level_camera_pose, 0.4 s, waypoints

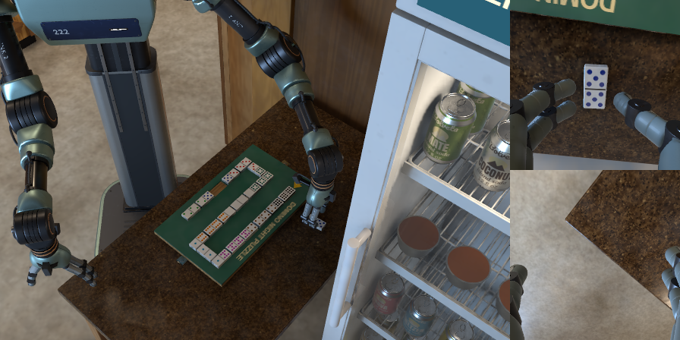R -472 1287 694, 0 100 0, 100 0 7, 126, tips 0 -75 146, 12 74 147, -12 74 147. L 169 1354 928, 0 100 0, 59 0 81, 35, tips 0 27 145, 12 -26 147, -12 -26 147. Base. Camera 1398, 0 78 63, 100 0 0
R382822423500600500600500507126t500500500i500500500m500500500 L542839482500600500559500581035t500500500i500500500m500500500 B500500500

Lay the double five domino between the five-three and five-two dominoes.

L542845482500600500559500581023t500494499i500506499m500506499
